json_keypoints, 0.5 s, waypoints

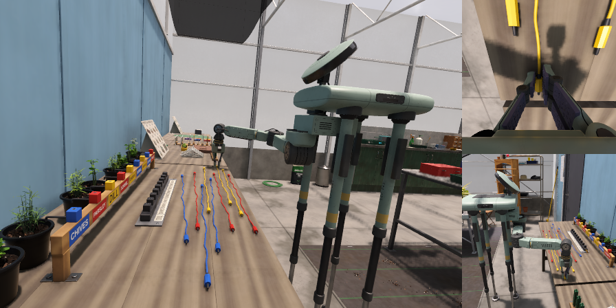R 554 -518 839, 0 -3 -100, 100 2 0, 12. Base. Camera 682 1023 1174, -14 -98 -16, -99 13 8
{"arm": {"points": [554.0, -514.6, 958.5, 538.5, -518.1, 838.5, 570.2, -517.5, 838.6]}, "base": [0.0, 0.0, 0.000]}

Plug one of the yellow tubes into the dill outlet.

{"arm": {"points": [569.5, -488.6, 1041.1, 559.8, -462.6, 923.9, 579.9, -462.6, 924.0]}, "base": [0.0, 0.1, 0.000]}
